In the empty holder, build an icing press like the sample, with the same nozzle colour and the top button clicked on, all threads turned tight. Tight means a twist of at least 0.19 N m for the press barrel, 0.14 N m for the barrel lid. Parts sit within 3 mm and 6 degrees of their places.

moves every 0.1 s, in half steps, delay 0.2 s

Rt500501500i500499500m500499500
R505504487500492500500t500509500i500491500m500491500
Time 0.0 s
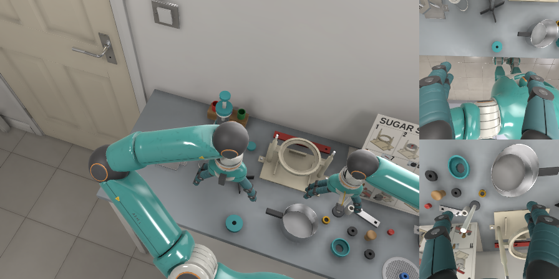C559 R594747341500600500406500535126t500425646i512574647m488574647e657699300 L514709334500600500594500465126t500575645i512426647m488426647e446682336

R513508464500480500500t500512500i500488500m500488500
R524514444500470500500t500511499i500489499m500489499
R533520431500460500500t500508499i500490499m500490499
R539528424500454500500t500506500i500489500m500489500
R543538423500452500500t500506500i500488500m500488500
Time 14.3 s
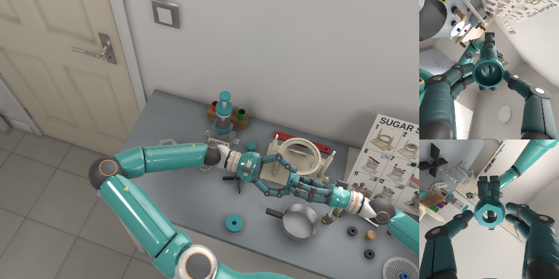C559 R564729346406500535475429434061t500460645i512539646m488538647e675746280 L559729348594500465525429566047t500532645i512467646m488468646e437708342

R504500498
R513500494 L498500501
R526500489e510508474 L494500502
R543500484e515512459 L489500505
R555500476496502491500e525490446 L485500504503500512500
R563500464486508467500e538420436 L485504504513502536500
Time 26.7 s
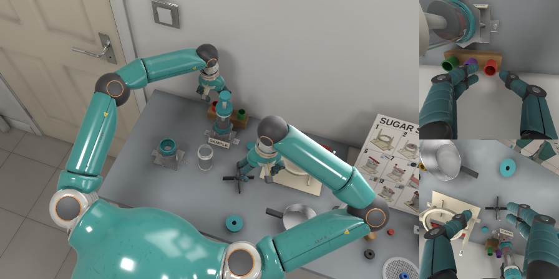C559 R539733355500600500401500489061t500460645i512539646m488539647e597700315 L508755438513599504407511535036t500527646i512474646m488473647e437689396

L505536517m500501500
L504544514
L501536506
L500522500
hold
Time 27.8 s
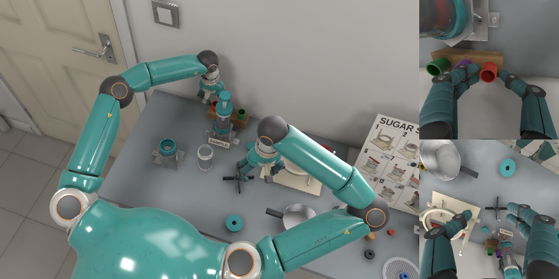C559 R539733355500600500401500489061t500460645i512539646m488539647e597700315 L509764440513599504407511535030t500524646i512477646m488477647e438694398

Lt500495500m500505500
Lt500499500i500504500m500501500
Lt500497499i500501500m500503499
Lt500493497i500504499m500506498
Lt500488496i500507498m500509497
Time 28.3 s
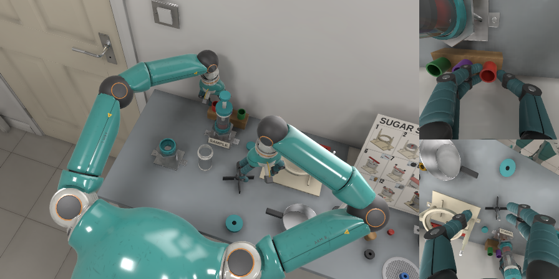C559 R539733355500600500401500489061t500460645i512539646m488539647e597700315 L509764440513599504407511535024t500521646i512481647m488480647e438694398

Lt500488496i500508497m500509497
L500490500m500510497
L500474500i500508497
L500454500
L498444501
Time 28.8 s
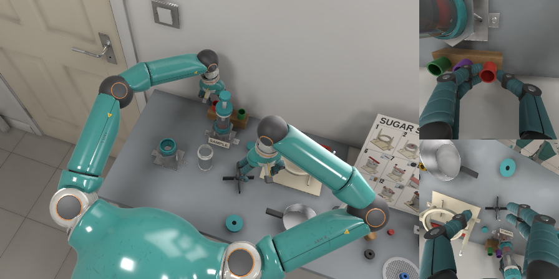C559 R539733355500600500401500489061t500460645i512539646m488539647e597700315 L509761440513599504407511535022t500520645i512481646m488481647e438693398

L486446488501510502500
L462456468501526502500e451456493
L440468445500542500500e417450494
L426478423500552500500
L421484408498558501500
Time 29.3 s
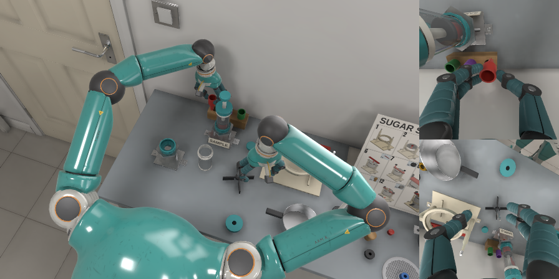C559 R539733355500600500401500489061t500460645i512539646m488539647e597700315 L502749434513599503415510551022t500520645i512481646m488481647e429684396

L423480402498560501500
L427476401498558501500
L428472405498556501500
L432472414499552503500e423504488
L440474426499546503500e434510489
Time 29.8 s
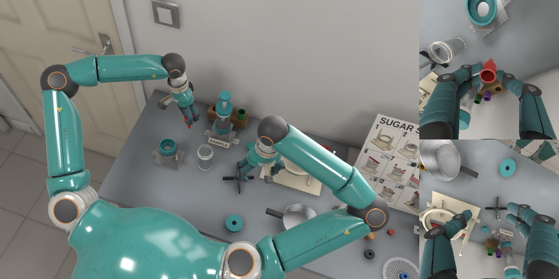C559 R539733355500600500401500489061t500460645i512539646m488539647e597700315 L482743408513599496452510587022t500520645i512481646m488481647e401677392

L448482444498538501500
L457492460498532501500
L469498474498522501500
L486502488
L497500497
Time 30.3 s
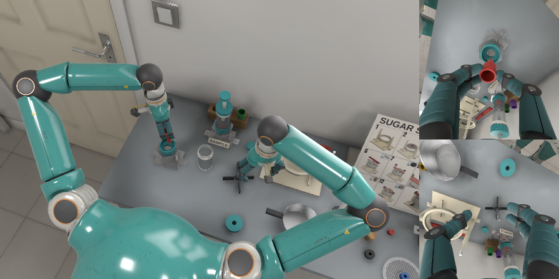C559 R539733355500600500401500489061t500460645i512539646m488539647e597700315 L469738394511599492482510598022t500520645i512481646m488481647e389679389

hold
hold
L501518502
L502538504
L502550504
L501554502
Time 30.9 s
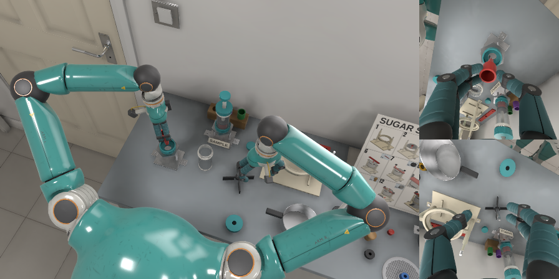C559 R539733355500600500401500489061t500460645i512539646m488539647e597700315 L468741394511599491484511598022t500520645i512481646m488481647e388681390

L500550500
L500540500
L501530502
L501520502
L500512500
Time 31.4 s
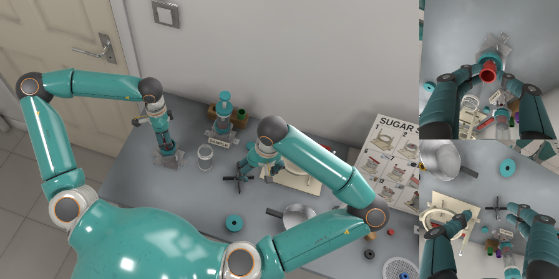C559 R539733355500600500401500489061t500460645i512539646m488539647e597700315 L468753394511599491484511598022t500520645i512481646m488481647e388685393

hold
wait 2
Lt500495499i500504499m500505499
Lt500501500i500501500m500501500
L498502501t500502500i500499500m500499500
Lt500503500i500497500m500497500
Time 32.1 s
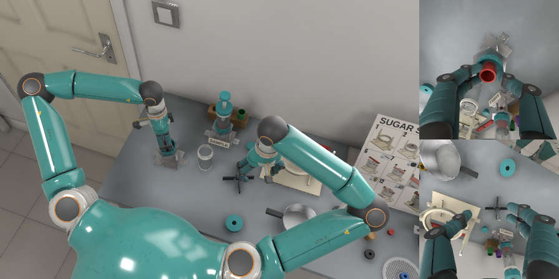C559 R539733355500600500401500489061t500460645i512539646m488539647e597700315 L468755394511599491484511598022t500520645i512481646m488481647e388686393

Lt500504500i500496500m500496500
L500502500501500502500t500507501i500495500m500495500
Lt500508501i500496500
Lt500508501m500498499
Lt500508501i500498500
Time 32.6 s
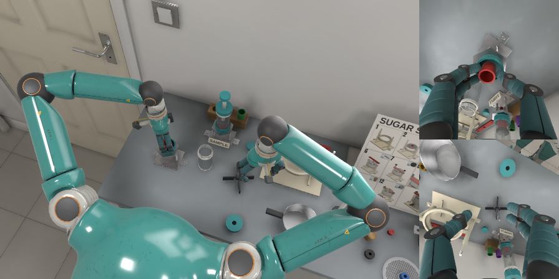C559 R539733355500600500401500489061t500460645i512539646m488539647e597700315 L468755394510599491484510598028t500521645i512477646m488476647e388686393

Lt500509501
hold
L500500504t500509502
L499488503t500509502
L499468503
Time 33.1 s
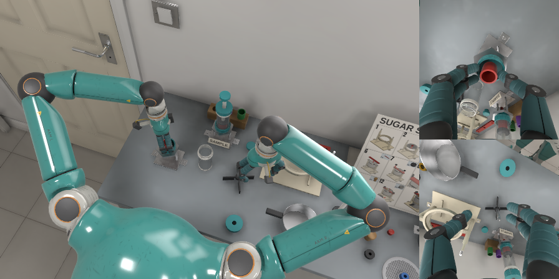C559 R539733355500600500401500489061t500460645i512539646m488539647e597700315 L468755393510599491484510598033t500525644i512474646m488474646e389685393

L510452498500490500500t500510500i500491500m500491500
L530448489503474503500t500509499i500487500m500487500
L559462481505458507500t500506499i500489500
L590486476507444510500t500502500m500494500
L605500476505442511500e624474505
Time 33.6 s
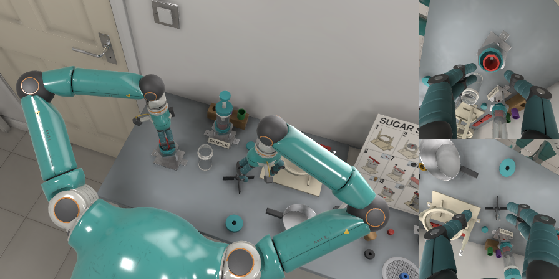C559 R539733355500600500401500489061t500460645i512539646m488539647e597700315 L471747393510599493475509596053t500538646i512467646m488468646e391682392

L602500478502446510500e622484500
L583502481501454508500e601488491
L564510486502462506500
L540514492502474504500
L518508497500488500500
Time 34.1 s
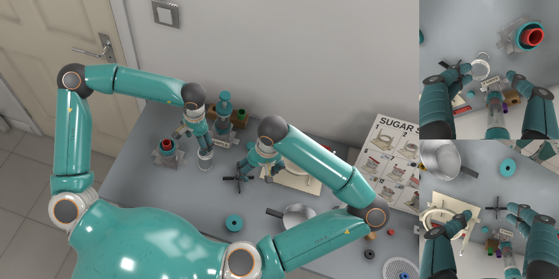C559 R539733355500600500401500489061t500460645i512539646m488539647e597700315 L497745387501600500430501572061t500540646i512462646m488462646e424674390

hold
hold
hold
L498514501
L496530502
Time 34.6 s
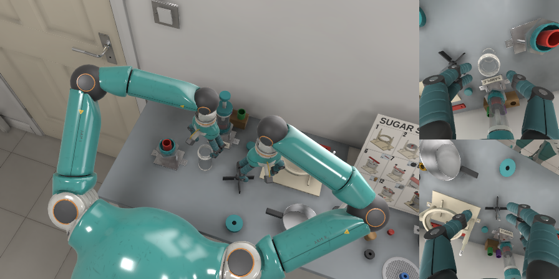C559 R539733355500600500401500489061t500460645i512539646m488539647e597700315 L500747386500600500424500565061t500540646i512462646m488462646e427674390

L496540502
L498538501t500497500i500503500m500503500
L500532500t500496499
L500526500t500497500
Lt500496500i500503500m500503500
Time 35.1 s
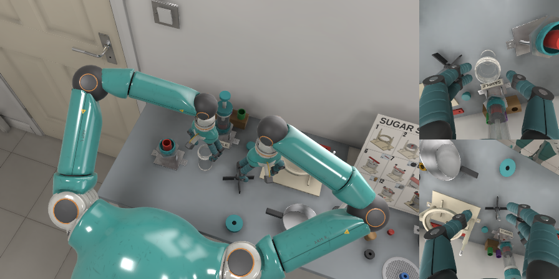C559 R539733355500600500401500489061t500460645i512539646m488539647e597700315 L500755386500600500424500565059t500539646i512463646m488463646e428678392

L500504500t500500501i500501500m500501500
Lt500501500
Lm500499500
Lt500495500i500504500m500504500
Lt500495500i500505500m500505500
Lt500495500i500505500
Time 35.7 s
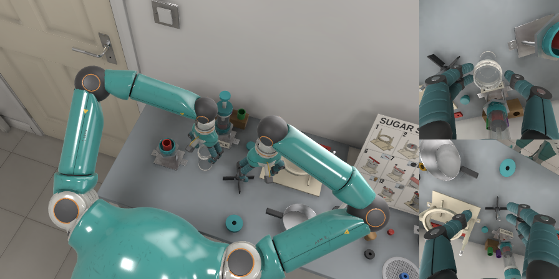C559 R539733355500600500401500489061t500460645i512539646m488539647e597700315 L500757386500600500424500565054t500536646i512465646m488465646e428678393

Lt500495500i500505500m500505500
Lt500495499i500503500m500503500
Lt500487496i500509498m500509498
Lt500479493i500515496m500515496
Lt500478493i500517495m500517495
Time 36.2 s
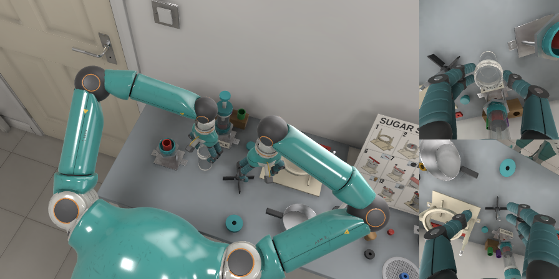C559 R539733355500600500401500489061t500460645i512539646m488539647e597700315 L500757386500600500424500565045t500531645i512469647m488469647e428678393

L502498499i500518495m500518495
L502488499
L500474500500498500500
L494452501500490500500
L485430500500482500500
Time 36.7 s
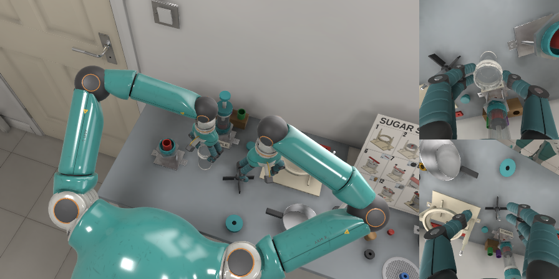C559 R539733355500600500401500489061t500460645i512539646m488539647e597700315 L500755386500600500424500565043t500530645i512470646m488470646e427677392

L467412503500474500500
L446404510500466500500
L424410515500464500500
L409424517500464500500e409488487
L408446520498468501500e412502492
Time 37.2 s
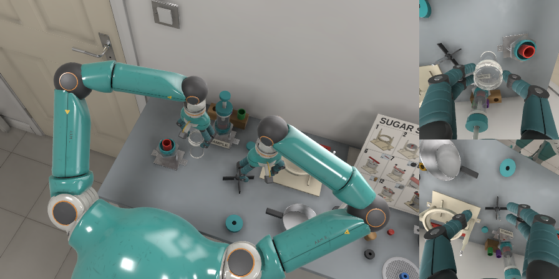C559 R539733355500600500401500489061t500460645i512539646m488539647e597700315 L489733389500600500410500544043t500530645i512470646m488470646e414669387

L415466521498472501500e420506491
L433496516499476503500e439512494
L455518511501482502500e458518503
L478518505501490502500e479516507
L494506502
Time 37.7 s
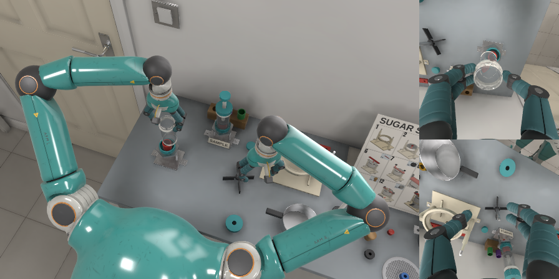C559 R539733355500600500401500489061t500460645i512539646m488539647e597700315 L470726393500600500402500522043t500530645i512470646m488470646e396670385

hold
hold
L500516500
L499532503
L499534503
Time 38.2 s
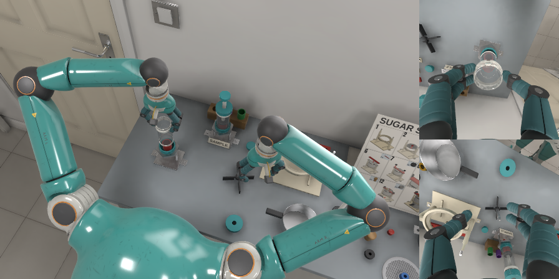C559 R539733355500600500401500489061t500460645i512539646m488539647e597700315 L468729393500600500402500519043t500530645i512470646m488470646e394673386

L500528500
hold
L500504500
hold
hold
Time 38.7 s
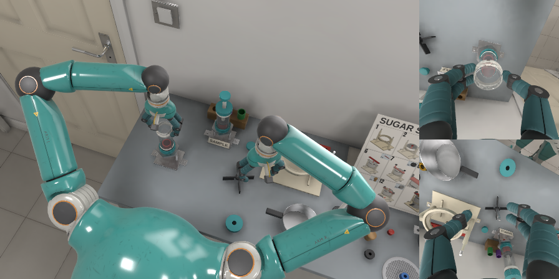C559 R539733355500600500401500489061t500460645i512539646m488539647e597700315 L468734394500600500402500519043t500530645i512470646m488470646e393674387

hold
L501502502
L501506502
L500508500
L500510500
L500500500
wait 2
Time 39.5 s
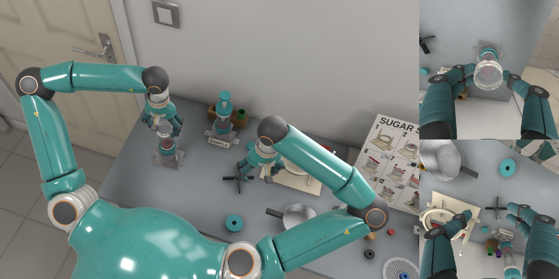C559 R539733355500600500401500489061t500460645i512539646m488539647e597700315 L468735394500600500402500519043t500530645i512470646m488470646e393675388

hold
L500500500
hold
hold
L500498500
L500496500
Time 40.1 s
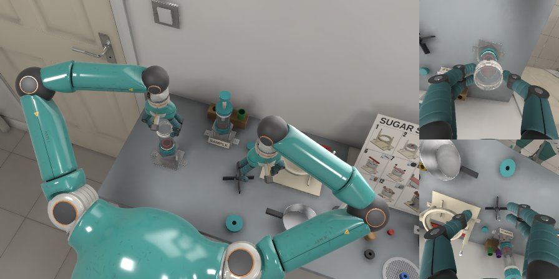C559 R539733355500600500401500489061t500460645i512539646m488539647e597700315 L468735394500600500402500519043t500530645i512470646m488470646e394675388

hold
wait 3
L499502498
L499504498
L500506500
L500508500
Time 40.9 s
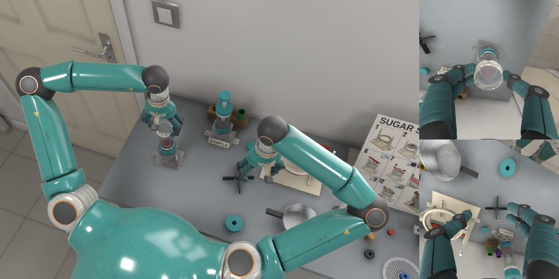C559 R539733355500600500401500489061t500460645i512539646m488539647e597700315 L468735394500600500402500519043t500530645i512470646m488470646e393675388

L500510500
L500508500
L500504500
hold
hold
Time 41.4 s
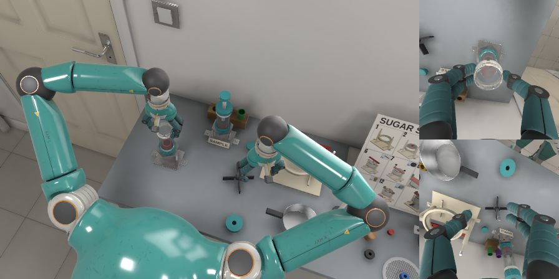C559 R539733355500600500401500489061t500460645i512539646m488539647e597700315 L468737394500600500402500519043t500530645i512470646m488470646e393675388

L500502500500510500500
L500502500500544500500
L501502502500574500500
L501504502500588500500
L501504502500590500500
L501502502501590502500
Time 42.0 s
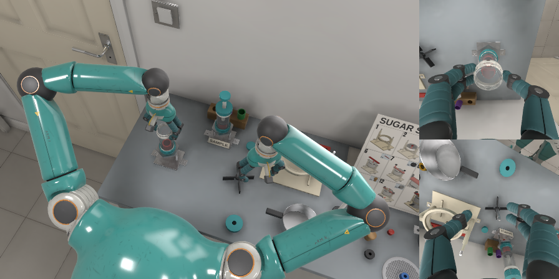C559 R539733355500600500401500489061t500460645i512539646m488539647e597700315 L468737394500600500415500553043t500530645i512470646m488470646e393678390

L501502502501590502500
L501504502500590500500
L501504502498590501500
L501502502501590502500
L501502502501590502500
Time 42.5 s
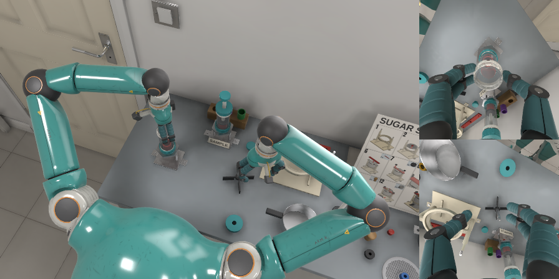C559 R539733355500600500401500489061t500460645i512539646m488539647e597700315 L468737394500600500482500598043t500530645i512470646m488470646e393684394

L501504502500590500500
L501504502500588500500
L500504500500588500500
L500504500501590502500
L501502502501592502500
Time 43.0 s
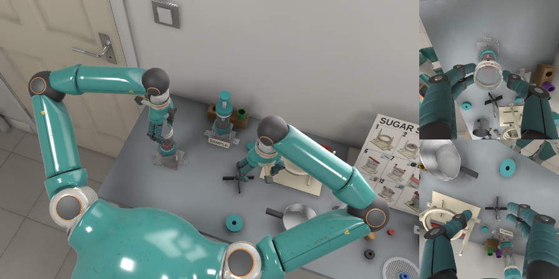C559 R539733355500600500401500489061t500460645i512539646m488539647e597700315 L468737394500600500560500580043t500530645i512470646m488470646e394689397

L501502502500590500500
L500504500500590500500
L500504500501590502500
L500502500501590502500
L500502500498590501500
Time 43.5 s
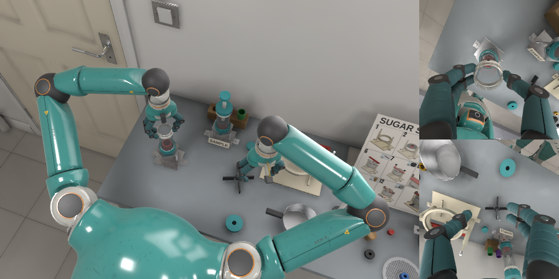C559 R539733355500600500401500489061t500460645i512539646m488539647e597700315 L469737394501600500599499517043t500530645i512470646m488470646e395693399

L500504500498590501500
L500504500500588500500
L500502500500588500500
L500502500501590502500
L500502500501590502500
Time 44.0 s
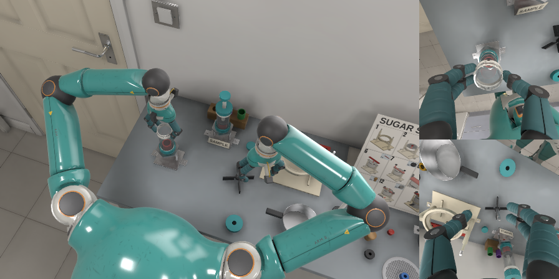C559 R539733355500600500401500489061t500460645i512539646m488539647e597700315 L469737393501600500574499433043t500530645i512470646m488470646e397700402

L498502501500590500500
L498504501500590500500
L498502501501590502500
L500502500501588502500
L500502500500588500500
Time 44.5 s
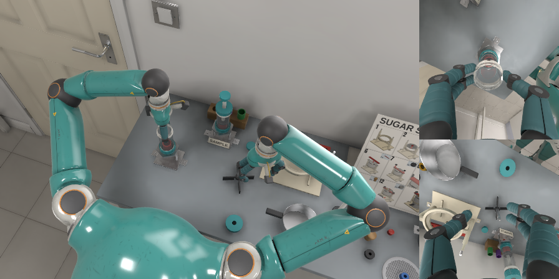C559 R539733355500600500401500489061t500460645i512539646m488539647e597700315 L468737393500600500500500400043t500530645i512470646m488470646e400705404

L498502501500590500500
L498504501501590502500
L501502502499590503500
L501502502498590501500
L498504501500590500500
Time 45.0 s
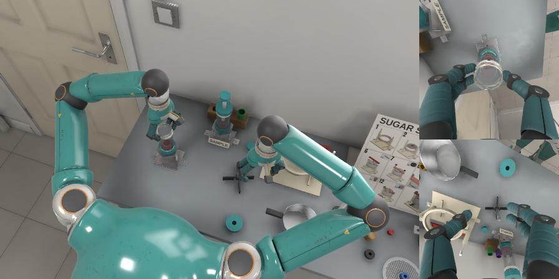C559 R539733355500600500401500489061t500460645i512539646m488539647e597700315 L468737393500600500427500432043t500530645i512470646m488470646e403711406

L498504501500586500500
L501502502500578500500
L501502502500562500500
L500502500500534500500
hold
